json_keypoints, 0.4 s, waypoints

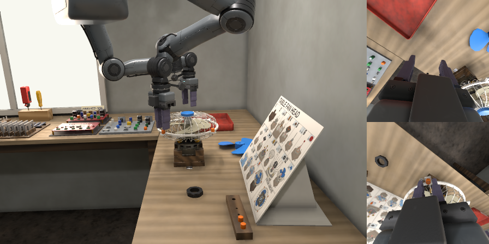R 197 -85 180, 0 0 -100, -25 97 0, 23. L 489 210 178, 0 0 -100, 0 -100 0, 64. Base. Camera -263 -1033 473, 48 84 -26, 86 -51 -4
{"right": {"points": [196.0, -85.3, 300.2, 202.1, -105.8, 180.2, 191.2, -64.2, 180.3]}, "left": {"points": [489.5, 210.4, 297.9, 489.5, 168.4, 177.9, 489.5, 252.4, 177.9]}, "base": [0.0, 0.0, 0.000]}

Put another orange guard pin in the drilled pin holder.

{"right": {"points": [196.8, -84.1, 280.3, 201.6, -105.2, 160.3, 190.7, -63.6, 160.2]}, "left": {"points": [489.7, 210.5, 298.2, 489.7, 168.5, 178.2, 489.7, 252.5, 178.3]}, "base": [-0.1, 0.0, 0.000]}
